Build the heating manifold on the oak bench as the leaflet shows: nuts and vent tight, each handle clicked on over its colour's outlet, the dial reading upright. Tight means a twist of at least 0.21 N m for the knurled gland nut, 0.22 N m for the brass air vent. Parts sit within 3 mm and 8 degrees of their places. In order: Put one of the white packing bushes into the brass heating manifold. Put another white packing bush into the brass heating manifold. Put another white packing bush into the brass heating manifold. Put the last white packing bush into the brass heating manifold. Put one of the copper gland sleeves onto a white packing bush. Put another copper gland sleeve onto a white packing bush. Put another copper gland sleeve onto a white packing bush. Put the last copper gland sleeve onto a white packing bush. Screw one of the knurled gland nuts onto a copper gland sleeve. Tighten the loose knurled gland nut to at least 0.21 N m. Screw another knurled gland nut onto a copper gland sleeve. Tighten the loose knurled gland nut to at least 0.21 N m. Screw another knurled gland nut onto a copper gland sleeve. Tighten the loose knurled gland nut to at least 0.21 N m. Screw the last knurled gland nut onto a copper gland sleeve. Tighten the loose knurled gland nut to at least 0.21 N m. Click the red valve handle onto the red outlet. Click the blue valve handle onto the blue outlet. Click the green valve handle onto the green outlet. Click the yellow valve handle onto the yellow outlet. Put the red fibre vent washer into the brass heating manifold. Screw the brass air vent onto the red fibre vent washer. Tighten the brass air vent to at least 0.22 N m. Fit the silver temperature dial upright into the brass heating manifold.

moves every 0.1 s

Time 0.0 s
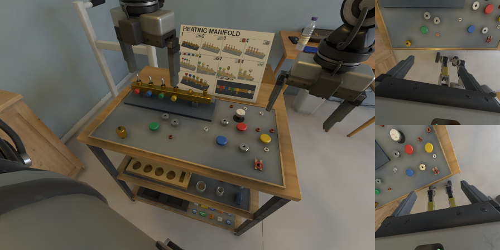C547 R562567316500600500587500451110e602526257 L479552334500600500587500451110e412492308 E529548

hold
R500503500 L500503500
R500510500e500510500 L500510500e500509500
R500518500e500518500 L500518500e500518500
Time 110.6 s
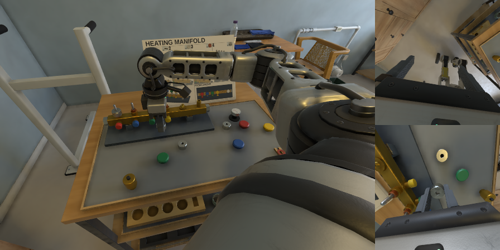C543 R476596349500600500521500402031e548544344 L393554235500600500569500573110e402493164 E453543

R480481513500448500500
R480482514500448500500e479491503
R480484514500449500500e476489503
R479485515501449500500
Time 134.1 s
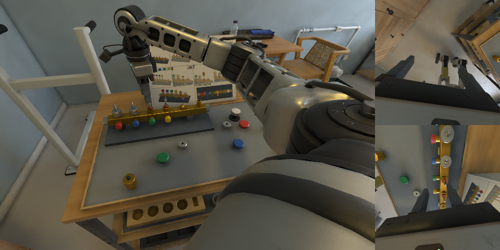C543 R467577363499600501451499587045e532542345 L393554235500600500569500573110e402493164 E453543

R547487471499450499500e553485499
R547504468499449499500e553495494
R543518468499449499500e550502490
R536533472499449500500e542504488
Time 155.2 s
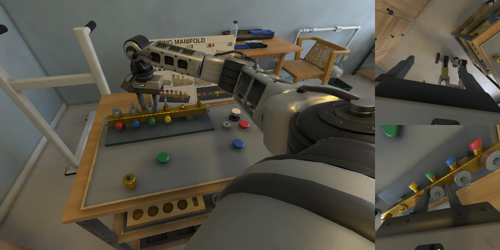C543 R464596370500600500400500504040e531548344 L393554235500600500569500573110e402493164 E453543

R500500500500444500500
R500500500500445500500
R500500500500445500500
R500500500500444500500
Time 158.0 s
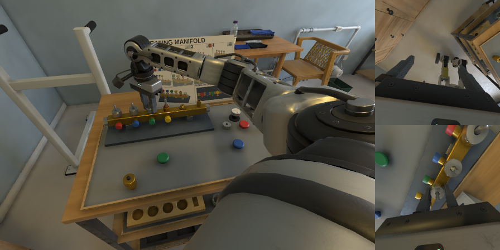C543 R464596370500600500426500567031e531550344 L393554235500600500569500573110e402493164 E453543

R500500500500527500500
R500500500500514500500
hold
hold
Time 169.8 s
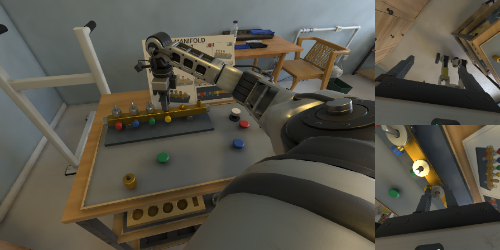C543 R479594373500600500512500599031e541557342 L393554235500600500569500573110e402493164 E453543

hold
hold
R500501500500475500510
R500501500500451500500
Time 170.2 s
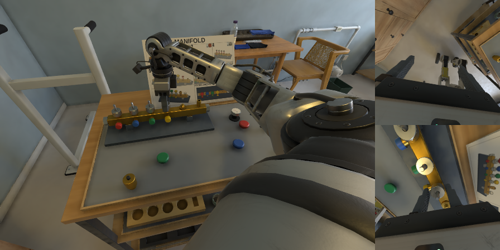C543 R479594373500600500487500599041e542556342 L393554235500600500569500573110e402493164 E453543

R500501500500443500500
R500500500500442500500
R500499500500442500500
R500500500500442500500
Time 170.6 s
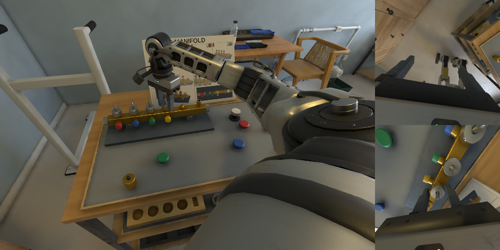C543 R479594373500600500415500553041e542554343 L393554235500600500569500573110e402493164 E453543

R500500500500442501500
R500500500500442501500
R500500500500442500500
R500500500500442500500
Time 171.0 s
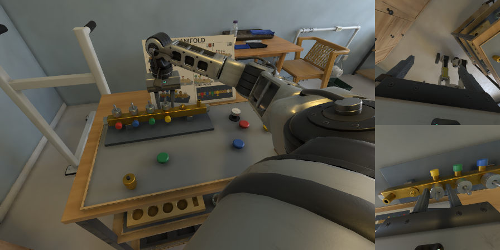C543 R479595373500600500406500467041e543552343 L393554235500600500569500573110e402493164 E453543

R500500501500442500500
R500500500500442500500
R500500500500442500500
R500500500500442501500
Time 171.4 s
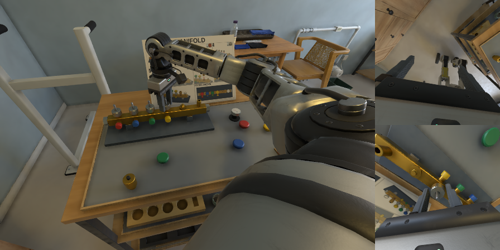C543 R479595374500600500466500406041e544550344 L393554235500600500569500573110e402493164 E453543

R500500500500442501500
R500500500500442500500
R500499500500442500500
R500500500500442500500
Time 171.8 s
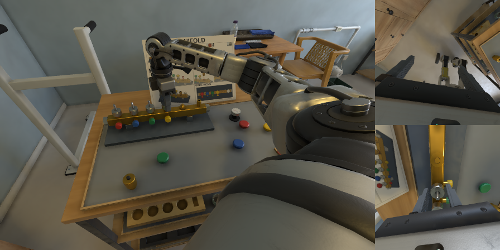C543 R479594373500600500551500414041e544549344 L393554235500600500569500573110e402493164 E453543

R500500500500442500500
R500500500500442500500
R500500500500442500500
R500500500500442500500
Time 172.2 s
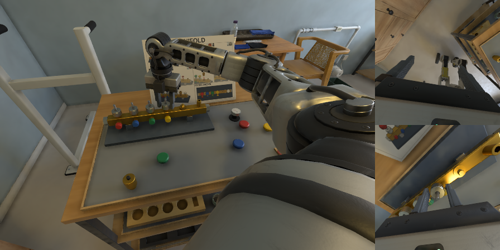C543 R479595373500600500599500486041e544547344 L393554235500600500569500573110e402493164 E453543

R500500500500442500500
R500500500500450500486
R500500500500491500500
R500500500500536500500
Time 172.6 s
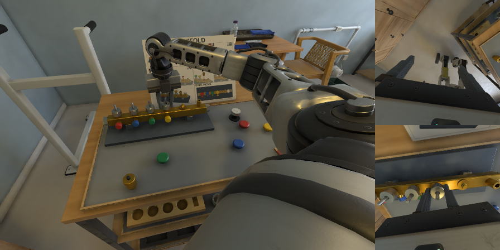C543 R479595374500600500597500522031e545547344 L393554235500600500569500573110e402493164 E453543

R500500500500555500500
R500500500500558500494
R500500500500559500500
R500500500500559500500
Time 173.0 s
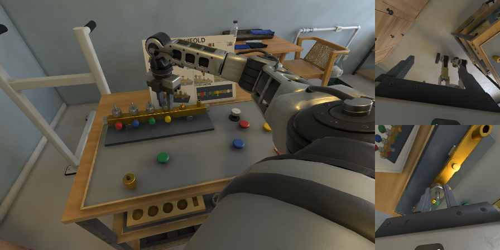C543 R479595373500600500579500438031e544548344 L393554235500600500569500573110e402493164 E453543

R500500500500559500500
R500500500500559500500
R500500500500559500500
R500500500500559500500
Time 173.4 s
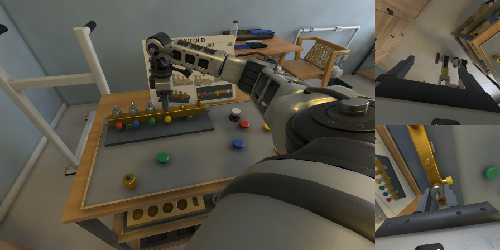C543 R479595373500600500501500400031e544549344 L393554235500600500569500573110e402493164 E453543

R500500500500558500500
R500500500500558500500
R500500500500559500500
R500500500500559500500
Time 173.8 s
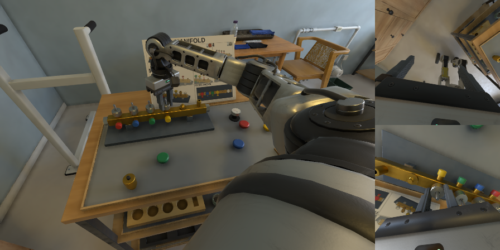C543 R479595373500600500422500437031e544551343 L393554235500600500569500573110e402493164 E453543

R500500500500558500500
R500500500500558500500
R500500500500559500500
R500500500500559500500
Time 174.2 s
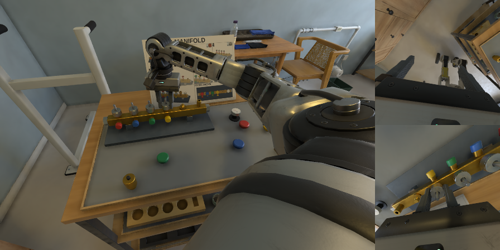C543 R479595373500600500402500521031e543553343 L393554235500600500569500573110e402493164 E453543

R500500500500559500500
R500500500500559500500
R500500500500559500500
R500500500500558500500
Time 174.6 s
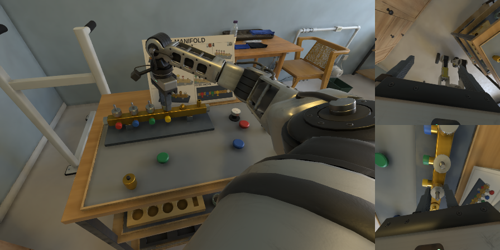C543 R479595373500600500456500590031e542555342 L393554235500600500569500573110e402493164 E453543

R500500500500558500500
R500500500500555500500
R500500500500534500500
R500500500500512500500
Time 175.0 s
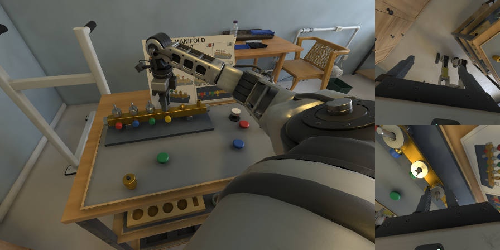C543 R479595373500600500517500599031e542557342 L393554235500600500569500573110e402493164 E453543

hold
hold
R500500500500475500510
R500500500500450500509
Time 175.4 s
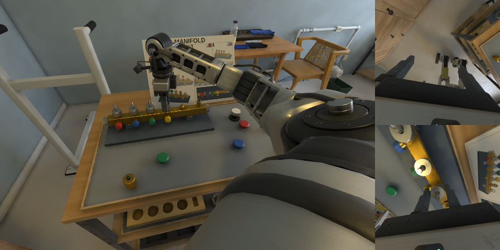C543 R479595373500600500492500600041e542556342 L393554235500600500569500573110e402493164 E453543

R500500500500442500500
R500500500500441500500
R500500500500441500500
R500500500500442500500
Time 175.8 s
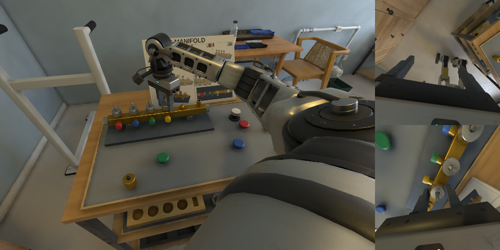C543 R479595373500600500417500556040e543554343 L393554235500600500569500573110e402493164 E453543

R500499500500442500500
R500500500500441500500
R500500500500441500500
R500500500500442500500
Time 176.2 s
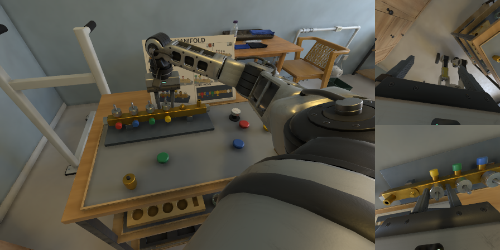C543 R479595373500600500405500470040e543552343 L393554235500600500569500573110e402493164 E453543

R500500500500442500500
R500500500500441500500
R500500500500441500500
R500500500500441501500
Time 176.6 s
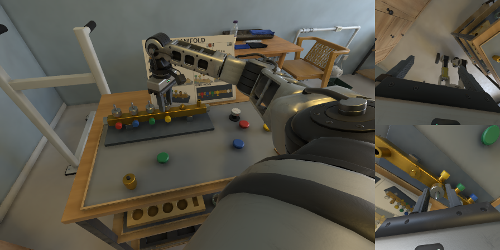C543 R479595373500600500464500407040e544550344 L393554235500600500569500573110e402493164 E453543

R500500500500441501500
R500500500500442500500
R500500500500442500500
R500500500500442500500
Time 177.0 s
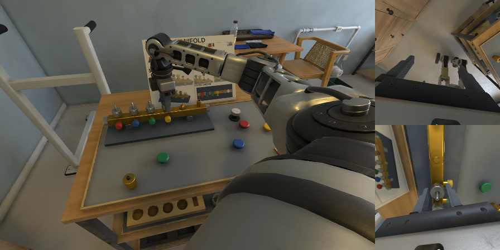C543 R479595373500600500550500413040e544549344 L393554235500600500569500573110e402493164 E453543

R500500501500441500500
R500500500500441500500
R500500500500442500500
R500500500500442500500
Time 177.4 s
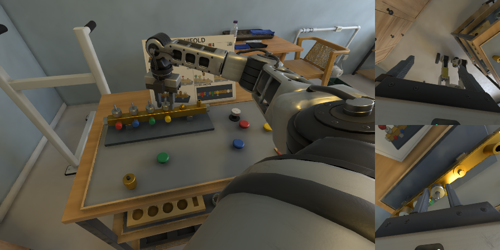C543 R479595374500600500599500485040e544547344 L393554235500600500569500573110e402493164 E453543

R500500500500441500500
R500500500500449500487
R500500500500491500500
R500500500500536500500
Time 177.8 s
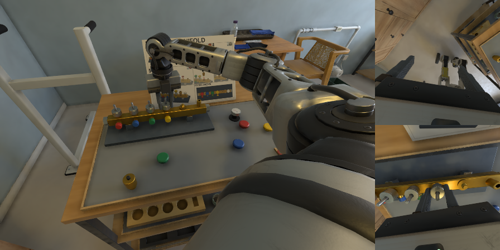C543 R479595374500600500598500522032e545547344 L393554235500600500569500573110e402493164 E453543

R500500500500555500500
R500500500500558500493
R500500500500559500504
R500500500500559500500
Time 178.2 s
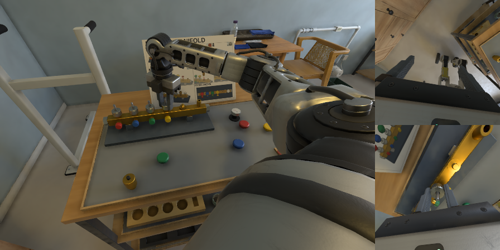C543 R479595374500600500579500438032e544548344 L393554235500600500569500573110e402493164 E453543

R500500500500558500500
R500500500500558500500
R500500500500559500500
R500500500500559500500
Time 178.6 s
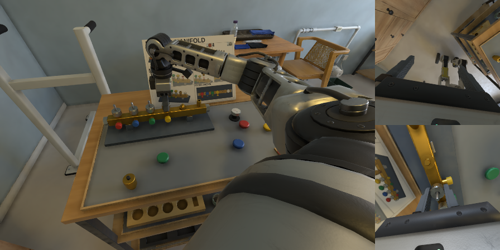C543 R479595373500600500501500400032e544549344 L393554235500600500569500573110e402493164 E453543

R500500500500559500500
R500500500500559500500
R500500500500558500500
R500500500500558500500
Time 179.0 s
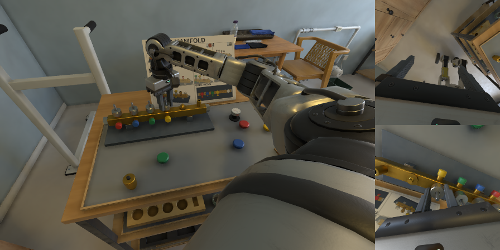C543 R479595373500600500423500436032e544551343 L393554235500600500569500573110e402493164 E453543

R500500500500559500500
R500500500500559500500
R500500500500558500500
R500500500500558500500
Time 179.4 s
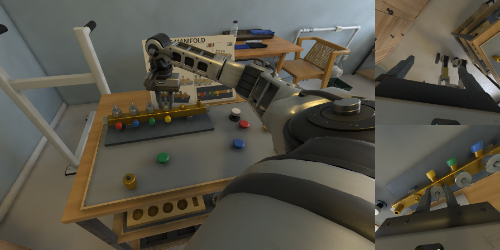C543 R479595373500600500402500520032e543553343 L393554235500600500569500573110e402493164 E453543

R500500500500559500500
R500500500500559500500
R500500500500559500500
R500500500500558500500
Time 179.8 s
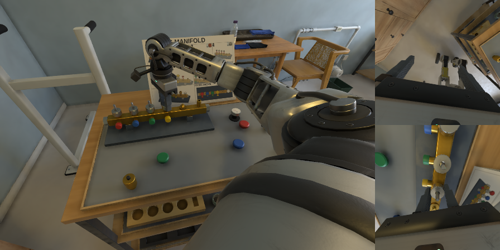C543 R479595373500600500455500589032e542555342 L393554235500600500569500573110e402493164 E453543

R500500500500558500500
R500500500500555500500
R500500500500534500500
R500500500500512500500
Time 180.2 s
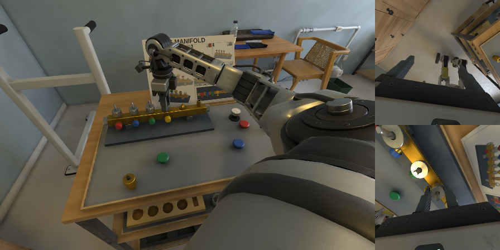C543 R479595373500600500517500599032e542557342 L393554235500600500569500573110e402493164 E453543

hold
hold
R500500500500476500510
R500500500500452500509
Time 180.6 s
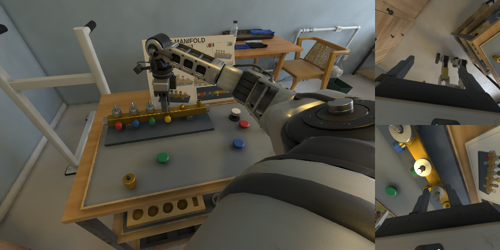C543 R479595373500600500492500600041e542556342 L393554235500600500569500573110e402493164 E453543

R500500500500445500500
R500499500500445500500
R500499500500444501500
R500500500500444501500
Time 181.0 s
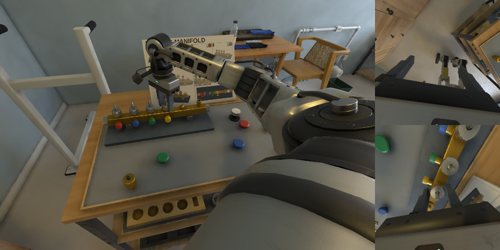C543 R479595373500600500420500560041e543554343 L393554235500600500569500573110e402493164 E453543

R500500500500445500500
R500500500500445500500
R500500500500444500500
R500500500500444500500
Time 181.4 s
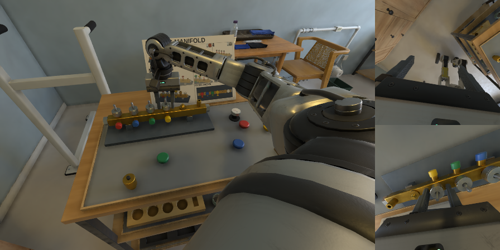C543 R479595373500600500402500479041e543552343 L393554235500600500569500573110e402493164 E453543

R500500500500445500500
R500500500500445500500
R500500500500444501500
R500500500500444501500
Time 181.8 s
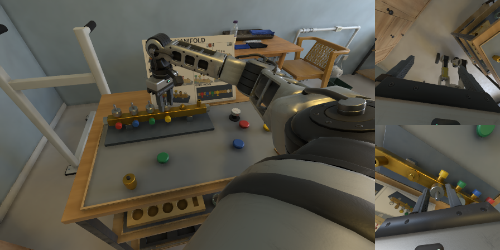C543 R479595373500600500451500413041e544550343 L393554235500600500569500573110e402493164 E453543

R500500500500445500500
R500500500500445500500
R500500500500444500500
R500500500500444500500
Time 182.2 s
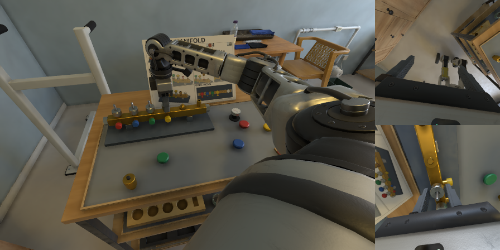C543 R479595373500600500533500406041e544549344 L393554235500600500569500573110e402493164 E453543

R500500500500445500500
R500500500500453500486
R500500500500492500500
R500500500500534500500
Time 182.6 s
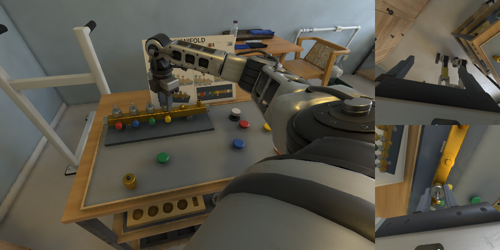C543 R479595373500600500563500422031e544548344 L393554235500600500569500573110e402493164 E453543

R500500500500552500500
R500500500500556500494
R500500500500556500500
R500500500500556500500
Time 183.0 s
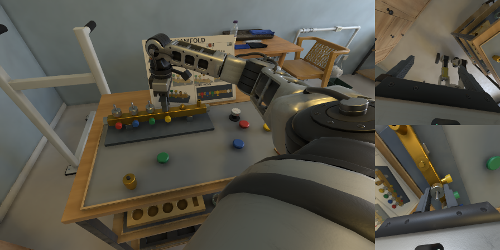C543 R479595373500600500484500401031e544549344 L393554235500600500569500573110e402493164 E453543

R500500500500556500500
R500500500500556500500
R500500500500556500500
R500500500500556500500
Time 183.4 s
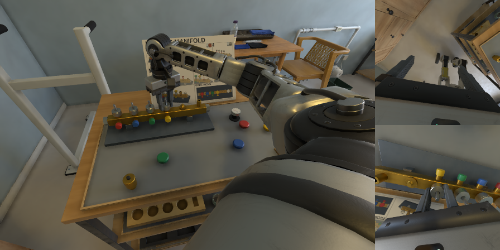C543 R479595374500600500415500448031e543551343 L393554235500600500569500573110e402493164 E453543

R500500500500556500500
R500500499500556500500
R500500499500556500500
R500500499500556500500
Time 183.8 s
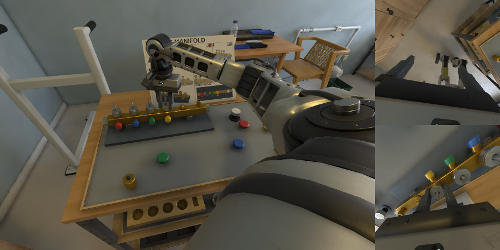C543 R479595373500600500405500530031e543553343 L393554235500600500569500573110e402493164 E453543

R500500500500556500500
R500499500500553500500
R500499500500540500500
R500499500500526500500
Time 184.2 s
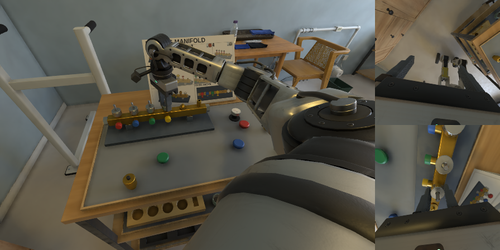C543 R479595373500600500444500583032e543554342 L393554235500600500569500573110e402493164 E453543

R500499500500514500500
hold
hold
hold
R501500500500501500500
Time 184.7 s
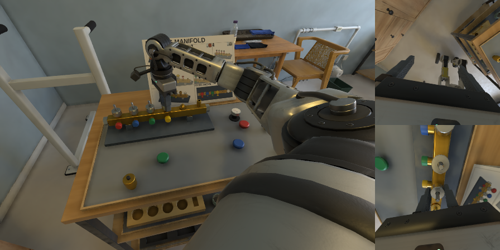C543 R479595373500600500451500587031e542555342 L393554235500600500569500573110e402493164 E453543

R500500500500508500500
R500500500500520500500
R500500500500521500500
R500500500500511500500
